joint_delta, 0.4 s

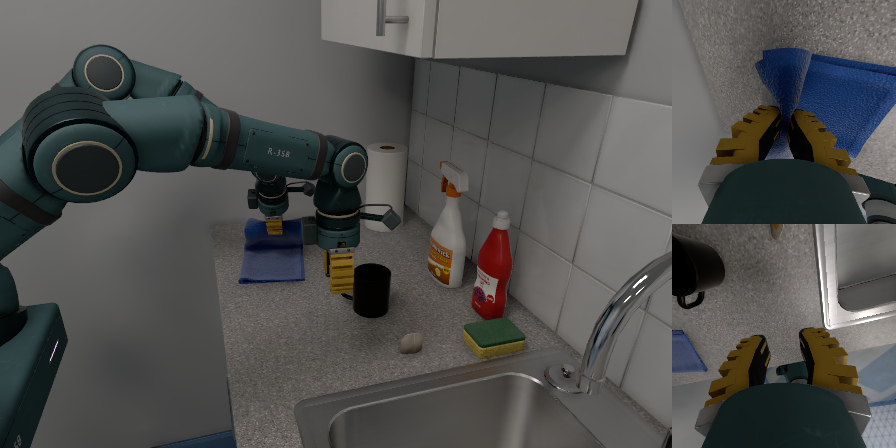R joints -17 51 -3 63 -18 71 27, 668 -59 168, 0 0 -100, -11 -99 0, 35. L joints -3 41 -12 87 -46 52 10, 629 333 98, 9 39 -91, -20 -89 -40, 5. Torso joints 135. Camera 474 -700 561, 26 88 -41, 96 -28 1

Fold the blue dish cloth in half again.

R500500500501500499500499 L397552443566374492697501
